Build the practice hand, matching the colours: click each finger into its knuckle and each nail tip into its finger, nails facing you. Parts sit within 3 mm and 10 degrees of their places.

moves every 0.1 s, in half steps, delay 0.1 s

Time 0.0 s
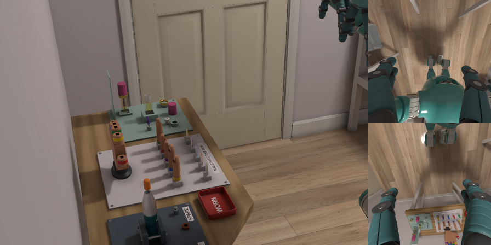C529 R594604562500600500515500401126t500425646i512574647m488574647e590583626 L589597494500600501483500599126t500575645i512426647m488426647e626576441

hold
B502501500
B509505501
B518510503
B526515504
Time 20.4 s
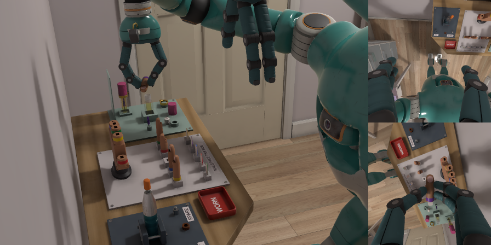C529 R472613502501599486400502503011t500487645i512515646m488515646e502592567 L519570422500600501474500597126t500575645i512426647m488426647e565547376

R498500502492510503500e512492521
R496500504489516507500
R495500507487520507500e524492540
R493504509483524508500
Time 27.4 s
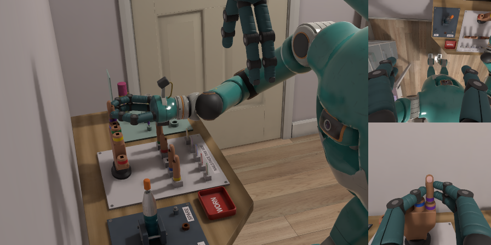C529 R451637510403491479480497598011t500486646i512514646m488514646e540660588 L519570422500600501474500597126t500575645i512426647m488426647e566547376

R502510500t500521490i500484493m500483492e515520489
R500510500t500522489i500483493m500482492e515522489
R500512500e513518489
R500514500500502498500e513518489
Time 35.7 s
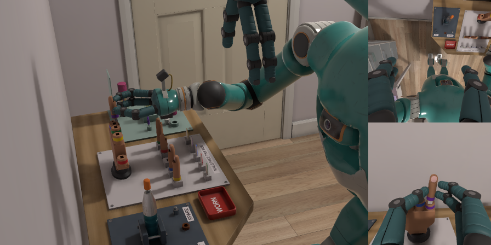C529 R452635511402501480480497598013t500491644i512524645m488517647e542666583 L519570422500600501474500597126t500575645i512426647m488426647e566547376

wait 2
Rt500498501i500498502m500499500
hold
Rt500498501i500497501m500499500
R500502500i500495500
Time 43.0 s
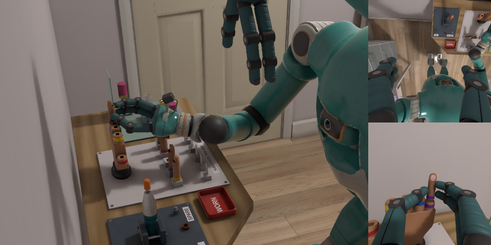C529 R452638509402481509512485598013t500489645i512519646m488518647e544678564 L519570422500600501474500597126t500575645i512426647m488426647e566547376

Rt500485500i500506500m500504499
Rt500484501i500502501m500503500
Rt500486501
Ri500498500
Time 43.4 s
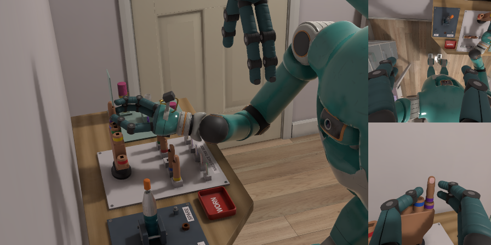C529 R453638509402480509512486598029t500477645i512525646m488523647e544678564 L519570422500600501474500597126t500575645i512426647m488426647e566547376

Rt500492501
Ri500499500
Rt500495501
R500506496
R502506496t500496501
R506504495t500497501
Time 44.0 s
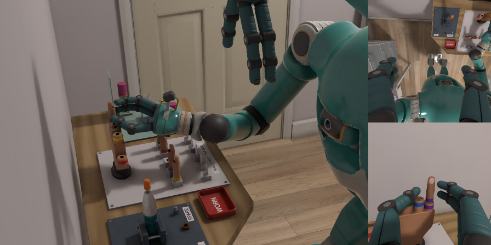C529 R453637509402480509512486598033t500473645i512523647m488523647e544678564 L519570422500600501474500597126t500575645i512426647m488426647e566547376

R508502497t500498501
R510500499t500499501
R510498499t500501501
R508496499t500504500
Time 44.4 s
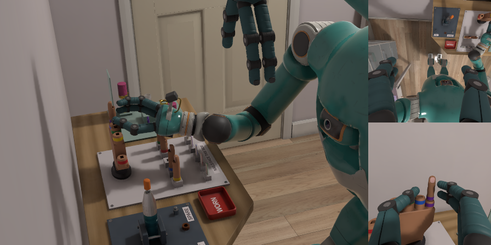C529 R455638509402481509512485598035t500471646i512523647m488523647e544679564 L519570422500600501474500597126t500575645i512426647m488426647e566547376

Rt500505499
hold
hold
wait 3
R504484504491490489500t500498500i500502500m500502500e489490513
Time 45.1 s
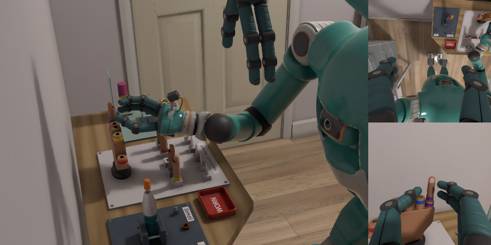C529 R455637509402481509512485598030t500476645i512523647m488523647e545679564 L519570422500600501474500597126t500575645i512426647m488426647e566547376

R511468507484480477500e482480526
R513464507484476475500e477474530
R510468505486476475500
R509472505490478473500
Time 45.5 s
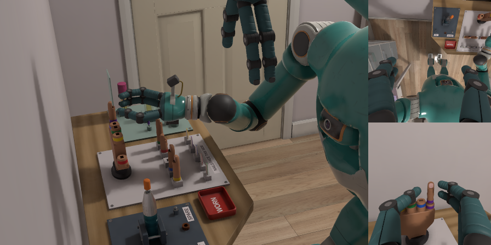C529 R457632509400494499499494600033t500474646i512525647m488525647e542675568 L519570422500600501474499597126t500575645i512426647m488426647e566547376

R507474505491476471500
R504478504495476468500
R500484504499478468500e463448531
R498486502503476470500e463444533
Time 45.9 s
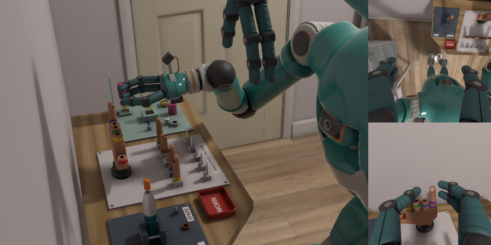C529 R459627510403514481481502598034t500474646i512525647m488525647e535667575 L519570422500600501474500597126t500575645i512426647m488426647e566547376

R496490502507476469500e464444529
R496492500509476469500
R494492501511478471500
R492496501516478473500
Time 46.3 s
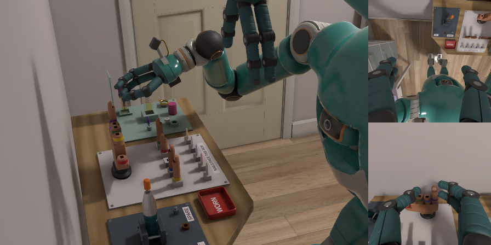C529 R458624510413537466465504594034t500474646i512525647m488525647e527655581 L519570422500600501474500597126t500575645i512426647m488426647e566547376

R492496501518476474500
R492494501518474476500
R490494499518474476500
R490494499520474478500
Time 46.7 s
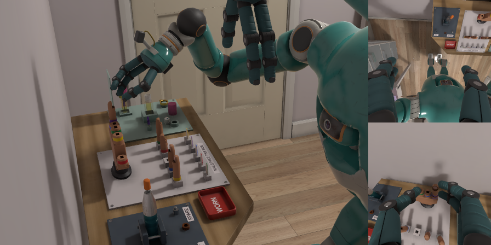C529 R457624510429557458450501586034t500474646i512525647m488525647e520644583 L519570422500600501474500597126t500575645i512426647m488426647e566547376

R490492499520474482500
R490490501521474484500
R492490501521472486500
R492490501521470490500
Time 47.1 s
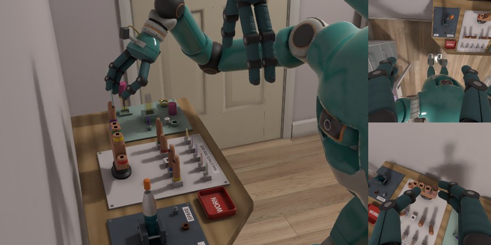C529 R455622510448573456433498574034t500474646i512525647m488525647e513633581 L519570422500600501474500597126t500575645i512426647m488426647e566547376

R492488501522468494500e481452492
R492488501520468496500e486446499
R492488501520468496500e488444501
R494492501520468498500e488448495
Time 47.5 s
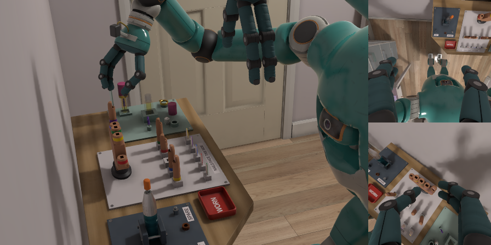C529 R454620511463582457417492556034t500474646i512525647m488525647e509623579 L519570422500600501474500597126t500575645i512426647m488426647e566547376

R494490499518468500500e489460491
R494494499518468500500e489460489
R496496500518466502500e489464487
R496498500518466502500e493466491
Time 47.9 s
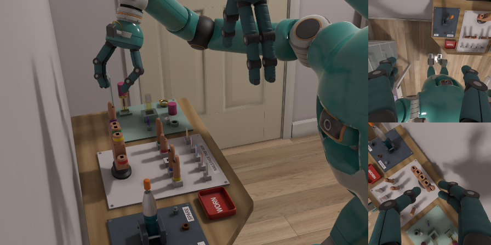C529 R453618511474589462406486532034t500474646i512525647m488525647e506613578 L519570422500600501474500597126t500575645i512426647m488426647e566547376

R496500498518466502500e493466489
R496502498518466502500e493462489
R496506500518468502500
R496508500518468502500e490472483
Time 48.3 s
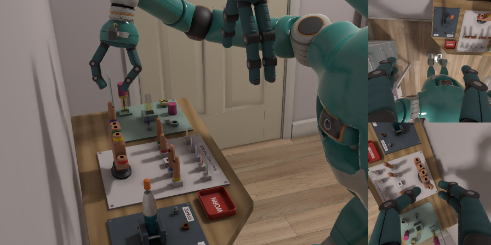C529 R452618511482593469402482504034t500474646i512525647m488525647e505605575 L519570422500600501474500597126t500575645i512426647m488426647e566547376

R494510499520466500500e495470484
R496512498520466500500e495470484
R496514496518468500500e492480481
R496518498520468500500e492480481
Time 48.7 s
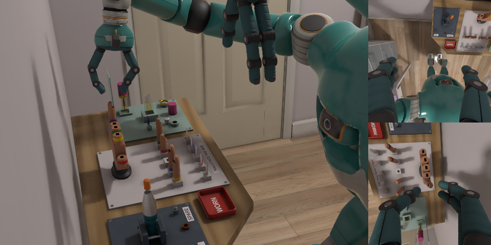C529 R452620511488597479404483477034t500474646i512525647m488525647e503599571 L519570422500600501474500597126t500575645i512426647m488426647e566547376

R496520496520470500500e492478479
R496532498520472498500
R496536496516476499500
R500540498510486499500
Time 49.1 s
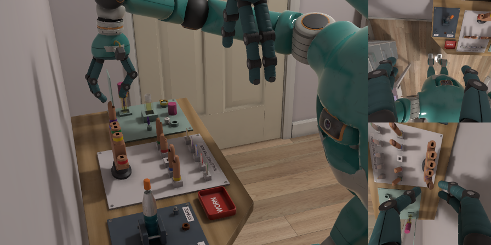C529 R451625510492599492412489453034t500474646i512525647m488525647e501596567 L519570422500600501474500597126t500575645i512426647m488426647e566547376

R500530500
R500520502
R500512500
R500506500
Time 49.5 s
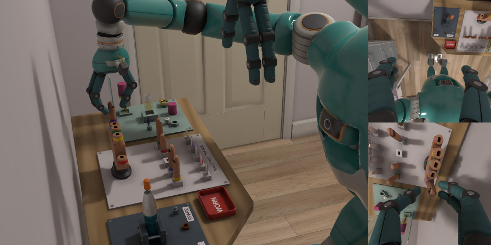C529 R450632510493600496415491447034t500474646i512525647m488525647e501599566 L519570422500600501474500597126t500575645i512426647m488426647e566547376

hold
hold
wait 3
Rt500505500i500495500m500495500
hold
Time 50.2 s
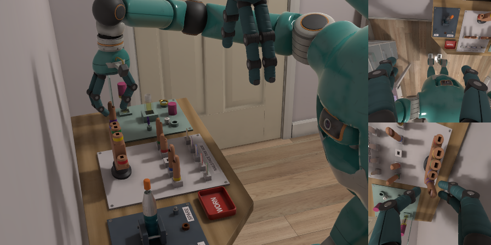C529 R450633510492600496415491448034t500474646i512525647m488525647e501599567 L519570422500600501474500597126t500575645i512426647m488426647e566547376

Rt500505500i500495500m500495500
Rt500505500i500495500m500494500
Rt500505500i500495500m500495500
Rt500505500i500495500m500494500
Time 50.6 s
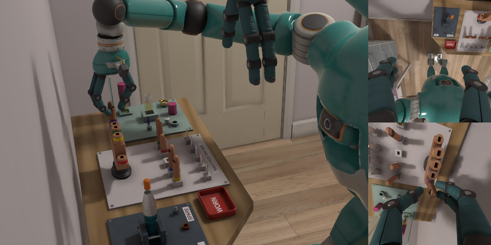C529 R450633510492600496415491448021t500480646i512519647m488519647e501599567 L519570422500600501474500597126t500575645i512426647m488426647e566547376

Rt500505500i500495500m500494500
Rt500505500i500495500m500494500
Rt500505500i500495500m500494500
Rt500505500i500494500m500500499
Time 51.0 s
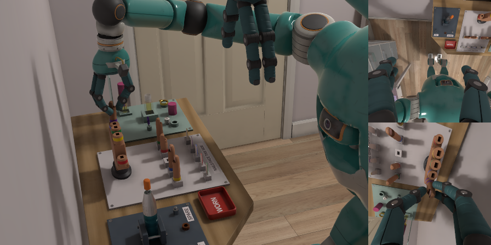C529 R450633510492600496415491448010t500486646i512513647m488513647e501599567 L519570422500600501474500597126t500575645i512426647m488426647e566547376

Rt500501500i500499500m500497499
Rt500506497i500495498m500493497
Rt500510495i500492496m500488496
Rt500511495
